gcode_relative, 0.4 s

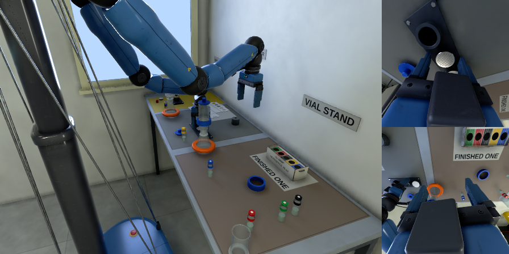R 623 -101 1060, 0 0 -100, 0 -100 0, 94. L 545 176 828, 0 0 -100, 68 -73 0, 68. Base. Camera -30 -823 1419, 41 79 -46, 89 -46 -2

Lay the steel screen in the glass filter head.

T2 G91 G1 X0.5 Y0.0 Z-0.4 A0.0 B0.0 C0.0 S41.9
